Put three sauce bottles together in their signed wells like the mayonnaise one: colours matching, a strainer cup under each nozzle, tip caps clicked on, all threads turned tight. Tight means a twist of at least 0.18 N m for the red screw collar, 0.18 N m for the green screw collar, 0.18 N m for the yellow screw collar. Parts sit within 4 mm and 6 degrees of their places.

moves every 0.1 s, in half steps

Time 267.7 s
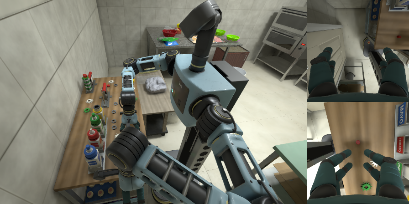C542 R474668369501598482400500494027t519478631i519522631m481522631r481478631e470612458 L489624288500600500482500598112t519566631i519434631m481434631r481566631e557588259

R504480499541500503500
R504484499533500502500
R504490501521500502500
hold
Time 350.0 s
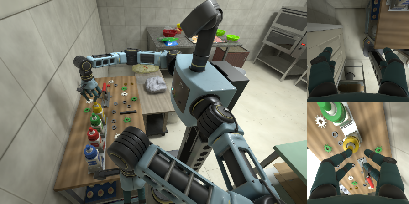C542 R414642413498600500402498522026t518480630i519522631m481521631r481478631e469599465 L490624289500600500482500598112t519566631i519434631m481434631r481566631e557588259

R498534502
hold
R495528505t500495502
R495516505
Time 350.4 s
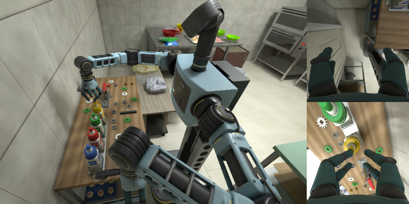C542 R414643413499600499402499521024t518482629i519522631m481521631r481478631e469599465 L490624288500600500482500598112t519566631i519434631m481434631r481566631e557588259

R495502505t501493504
R495490505t501493504
R499482504
R504480501
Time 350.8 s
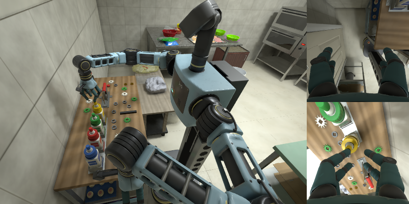C542 R413642413499600500402499522030t519476632i519522631m481521631r481478631e469599465 L488624289500600500482500598112t519566631i519434631m481434631r481566631e557588259

R514482499t500498501
R524488498t500502499e501492508
R530496497t499503498
R530508497
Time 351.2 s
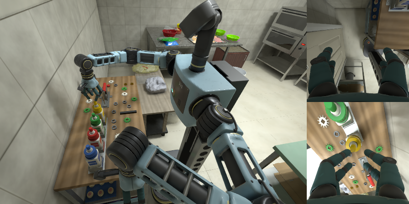C542 R416639413498600501402498522029t519476632i519522631m481521631r481478631e469598466 L489624289500600500482500598112t519566631i519434631m481434631r481566631e557588259

R526518497t500502499
R518528497t500501500
R512534500
R506532501
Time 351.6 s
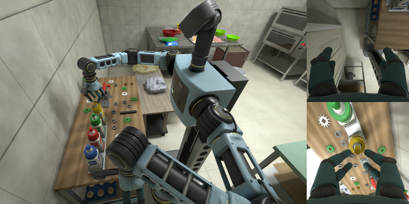C542 R419644412498600501402498522028t519478631i519522631m481521631r481478631e470599468 L489624289500600500482500598112t519566631i519434631m481434631r481566631e557588259

R502524502
R502516502
hold
hold
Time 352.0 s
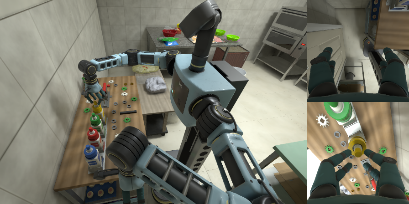C542 R419647412498600501402498522028t518478631i519522631m481521631r481478631e470601468 L489624289500600500482500598112t519566631i519434631m481434631r481566631e557588259

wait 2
Rt500511500i500489500m500489500r500511500
R502498502500502500500t500503499i500495499m500496499r500504499
Rt500504500i500496500m500496500r500503500
Rt500505500i500495500m500495500r500505500
